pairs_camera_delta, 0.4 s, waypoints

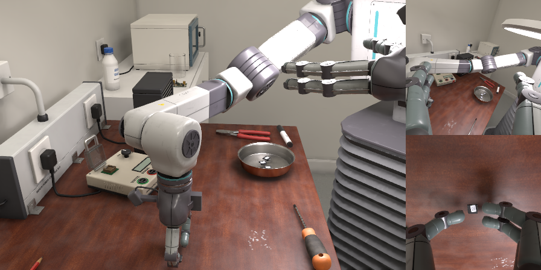R -48 220 701, 0 91 41, 8 -40 91, 24, tips 0 -21 129, 12 20 130, -12 20 130. L 182 -104 518, -47 -30 83, 86 -38 35, 126, tips 0 75 145, 12 -74 147, -12 -74 147. Camera 508, -1 -91 -42

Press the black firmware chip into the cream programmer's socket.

R: position x=+1 y=+5 z=+2 rotation rx=+0.3 ry=+0.1 rz=-0.3 grip=+1 thumb thumb_x=+0 thumb_y=+0 thumb_z=+0 index index_x=+0 index_y=+0 index_z=+0 middle middle_x=+0 middle_y=+0 middle_z=+0 | L: position x=+0 y=+1 z=+0 rotation rx=+0.0 ry=+0.1 rz=-0.1
